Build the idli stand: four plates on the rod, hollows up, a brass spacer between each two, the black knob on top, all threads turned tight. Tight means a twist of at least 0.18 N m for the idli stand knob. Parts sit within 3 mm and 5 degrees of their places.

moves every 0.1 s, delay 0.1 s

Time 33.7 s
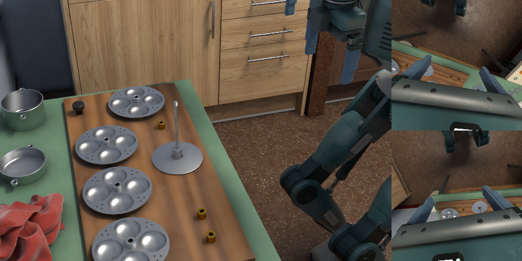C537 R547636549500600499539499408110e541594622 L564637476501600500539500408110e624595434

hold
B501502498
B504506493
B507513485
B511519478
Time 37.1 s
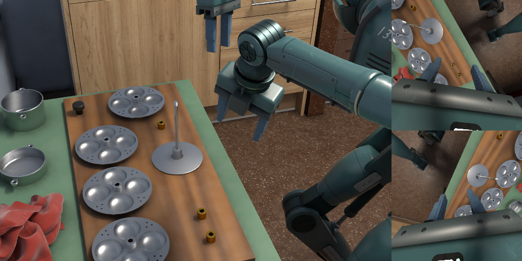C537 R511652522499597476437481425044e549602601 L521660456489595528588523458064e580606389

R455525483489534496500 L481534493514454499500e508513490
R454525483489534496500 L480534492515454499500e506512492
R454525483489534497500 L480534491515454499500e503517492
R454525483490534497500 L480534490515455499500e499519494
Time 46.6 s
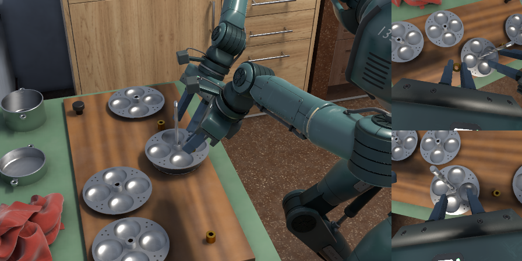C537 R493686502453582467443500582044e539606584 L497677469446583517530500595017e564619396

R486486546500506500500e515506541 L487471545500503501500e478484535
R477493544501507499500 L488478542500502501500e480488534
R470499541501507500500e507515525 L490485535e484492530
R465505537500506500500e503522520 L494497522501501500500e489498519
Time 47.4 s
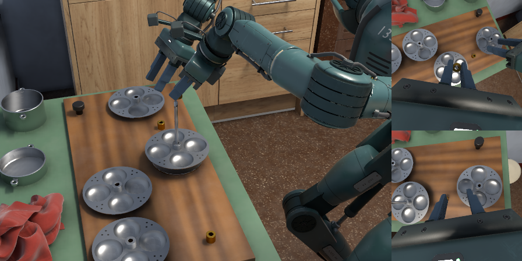C537 R474683536448582476457500591044e545614606 L490664493447582519534500594017e552612416

R472520523500505501500 L500500500
R483518515501504500500
R492513507500503500500
R497507502
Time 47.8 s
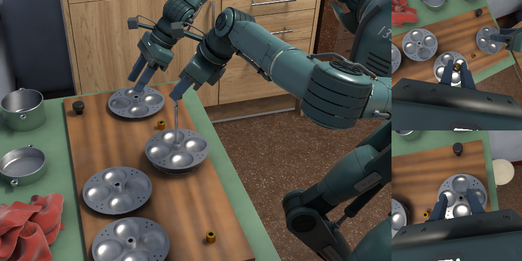C537 R461691548447582481465500594044e543621605 L490665494447582519535500594017e552612416

hold
hold
hold
R501505500 L497502499
R501511500 L495504498499500500500
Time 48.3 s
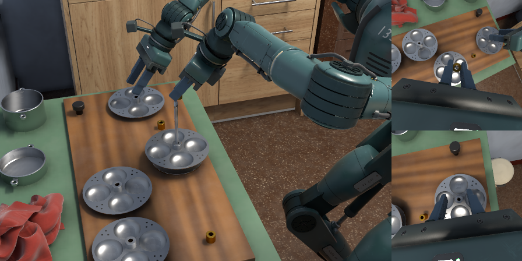C537 R460693548446582481466500594044e543622604 L490665493447582519535500594017e552612416

R501516500 L496507499
R501517500e499513502 L499508500
R501515500e499513502 L500509500
R500512501500500501460e499509501 L500510499
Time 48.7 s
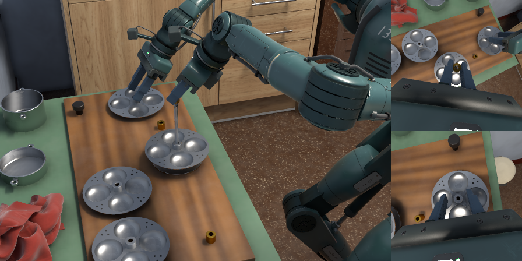C537 R460699548446582481466500594044e542625604 L489667493447583519535501594017e551613416

R500506500500500501460e499505500 L500510499
R500502500500500500460 L500510500
R500500500500500500467 L500510500
L500512500
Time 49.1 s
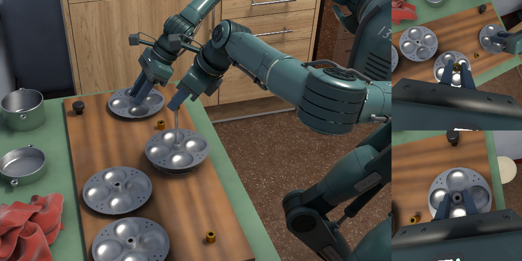C537 R460702549446582481466499594024e542628605 L489671493447583519534501594017e550615416

L500520500
R500499500 L500528500
R500496500 L500532500
R500491500 L500532500
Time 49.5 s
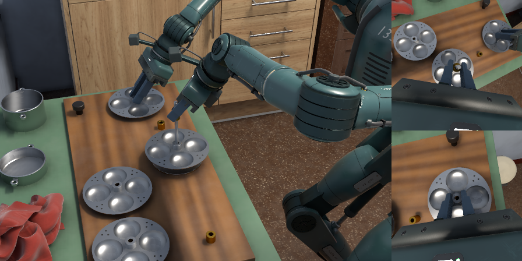C537 R460702549445582481466499594020e542628605 L489680493447583519535501594017e549619416

R501484498 L500530500e496513502
R501480497 L500526500e497511502
R502482496 L500518500e498509501
R502489497 L501511501e499506500
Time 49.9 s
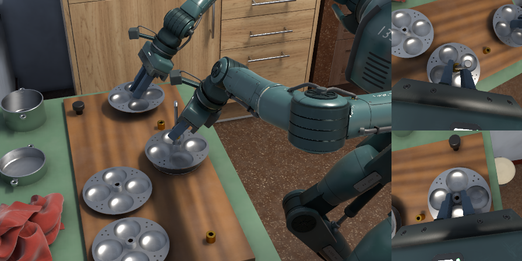C537 R461697548445582481466499594020e542625605 L489692493447583519535501594017e547625417

R501494499 Le500502499
L500501500
hold
L500500500
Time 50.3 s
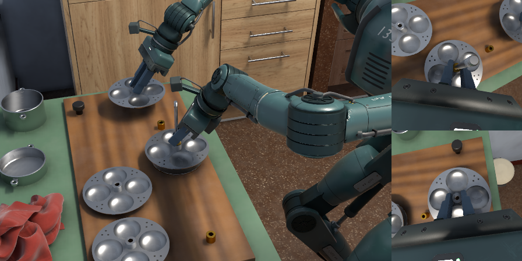C537 R461694547445582481466499594020e543624605 L489695493447583519535501594017e547627417

R500499499 L501500500501500500527
R502494496
R505486490 L501499499
R510475482 L504494499
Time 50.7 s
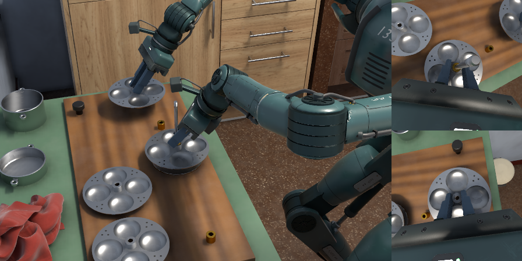C537 R461693547446582481466499594020e543623605 L489695493447582519535500594026e547627417

R513465475500499500500 L508487496
R516459470e500476488 L514481489499499500500
R517457468 L518479480500498500500
R517456467500499500500 L517487466500497500500e521489471
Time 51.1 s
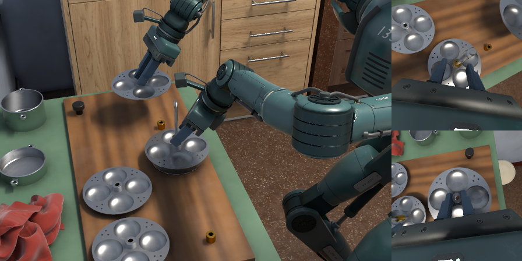C537 R466679537446582481466500594020e543616603 L493691491447583519534501594044e549624414

R517458466 L513497454500495500500e526495465
R519464462500499500500 L512504448500494499500e530502462
R522473457500499500500 L512506446500494499500e533507462
R525485453500498500500 L512505445500494500500e537505464
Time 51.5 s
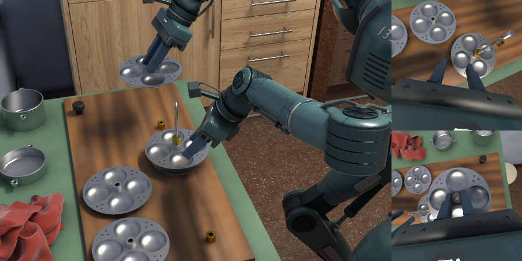C537 R473662522446582480465500594020e543606595 L499688473446583516528500596044e559622399

R526494452 L512506445500493500500
R524499454 L511506445500493500500
R521501459500499500500 L511508445499494500500
R514506473 L510512449499494500500
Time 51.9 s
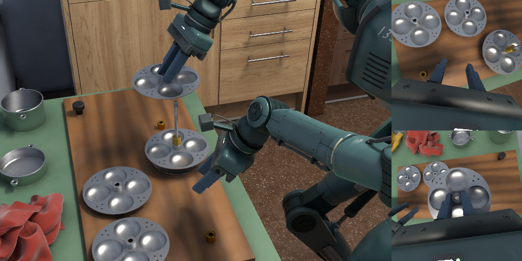C537 R484658501446582479463499593020e541601581 L504690450445583511519500598044e576626385

R507509487 L509515456500494500500e532509485
R502507496 L505516471500495499500
L502514486500497500500
L501509495
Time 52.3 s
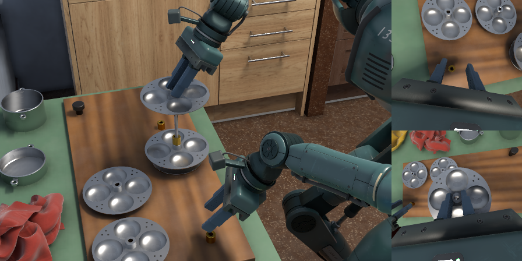C537 R488661493446582479462499593020e539602575 L507696432444583506511500599044e589630378

R500500501
hold
hold
hold
hold
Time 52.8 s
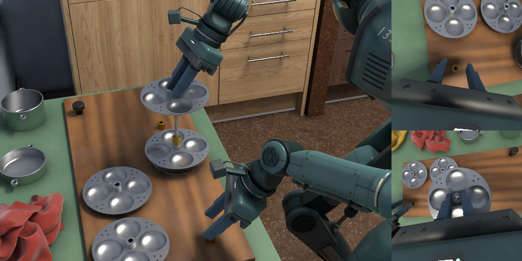C537 R488661493447582479462499593020e539602575 L508698430444583506510500600044e590631377

R501504500e500498500 L500505501
R501509501499500500500e499500500 L500510501499499500500
R501512500 L500514501
R500511500 L500516501
R500510500 L500515500
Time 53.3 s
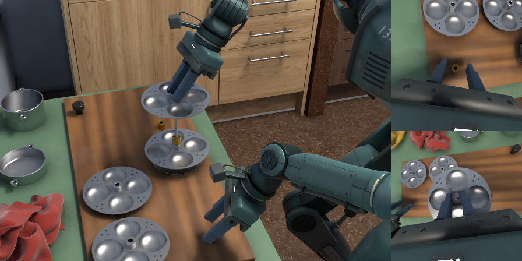C537 R488664494446582478462500593020e539602575 L508702431444583504509501600044e588632378

R501510500 L500511500500500500460
R501510500 L500506500500500500460
R500510500 L500502500500500500460
R500511500
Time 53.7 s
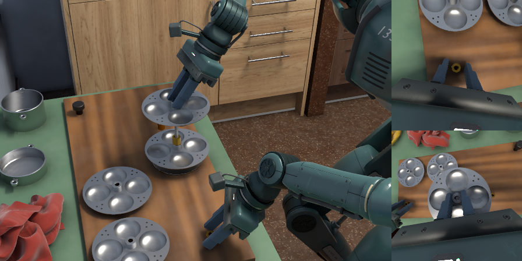C537 R488669494446582478462500593020e538604575 L508707431444583504509501600032e587633378

R500515500
R500523500
R500530500 L500499500
R501532500e494514494 L500496500
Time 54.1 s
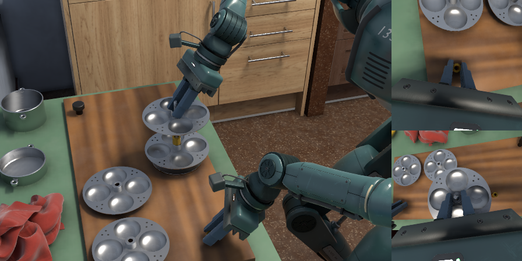C537 R488676494446582478462500593020e536607574 L508707431444583504509501600017e587633378

R501529501e495512493 L500492500
R501520500 L500486502
R500512500 L499482504
L499485504
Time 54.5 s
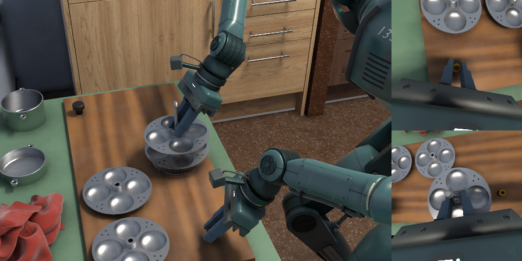C537 R488688494446582478462500593020e534613572 L508703431444583504509501600017e587633378

L499490504
hold
L500498501
hold
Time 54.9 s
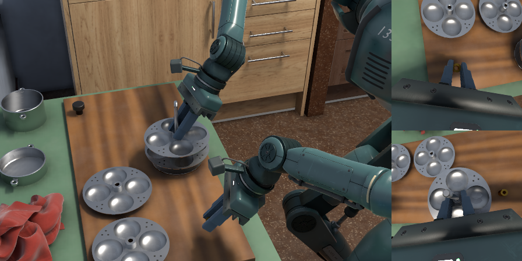C537 R488689494447582478462500593020e534613572 L507699433444583504509501600017e587631378

hold
R500500500500500500524 L498496506500501500500
R501499501 L495490514500502500500
R504494502 L492482526500503500500
R508489505 L490475536500505500500e474484515
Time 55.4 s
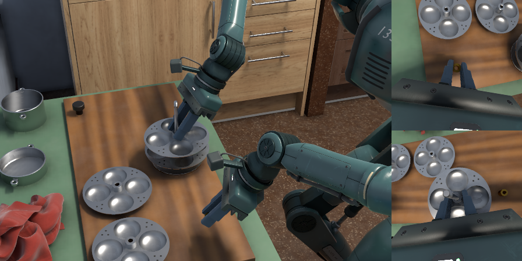C537 R488689494447582478462500593030e534613572 L506697435444583505510501599017e585630379

R514482511500499500500 L488470543500506500500e470478520
R518478519500498500500 L487469545500506500500
R517484530501496500500 L486468546501506500500
R510494538501493500500e514494542 L486468546501506500500
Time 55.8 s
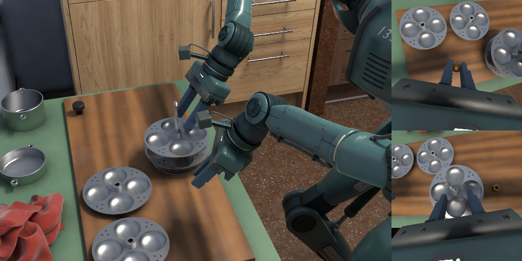C537 R493682498447581477461500592044e536608578 L501685452445583509518501598017e573623387

R493501538500491500500e513501541 L485468546500506500500
R476503534500491500500 L485469546500506500500
R464510528500490499500 L484471547500506500500
R461518523500490499500 L485475547500506501500e477485537
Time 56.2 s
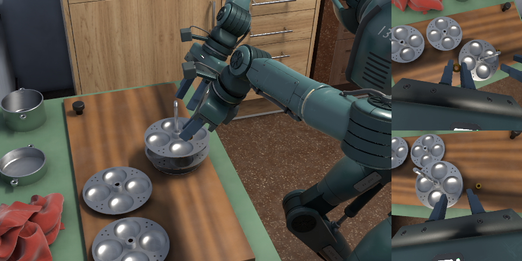C537 R492681514449581472450499587044e542608595 L495671472446583514526501596017e561615400

R468527518500491500500 L487480543500505501500
R480532514501492501500 L490486536501504500500
R490528508501494501500 L493497522501503500500
R495518504500496500500 L497506511
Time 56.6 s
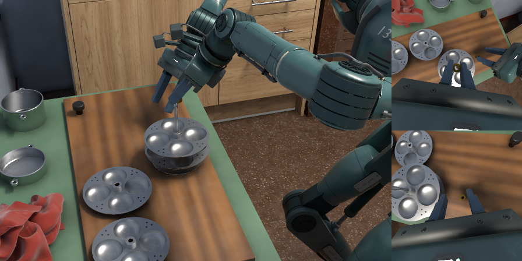C537 R479691522454582465439500579044e541617599 L489663490447583518533501594017e553610414

R499508501 L499506503
R500502500
R500500500
hold
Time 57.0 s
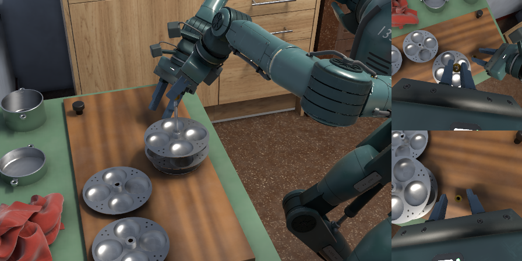C537 R478696523456582464436500577044e540621600 L488664493447582519535500594017e552611416

L500501500
L500504500
L500508500
L500510499
L500510500
